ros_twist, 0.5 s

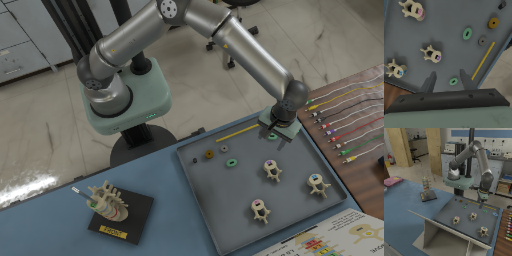R 445 439 99, 5 -9 -99, -87 -49 1, 58. Base. Camera 732 114 904, -47 12 -87, 37 92 -7

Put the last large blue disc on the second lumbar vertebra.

twist: {linear: {x: -0.077, y: 0.207, z: -0.047}, angular: {x: 0.16, y: 0.01, z: -1.64}}
gripper: {position: 0.058}
cmd_vel: {linear: {x: 0.000, y: 0.000}, angular: {z: 0.000}}
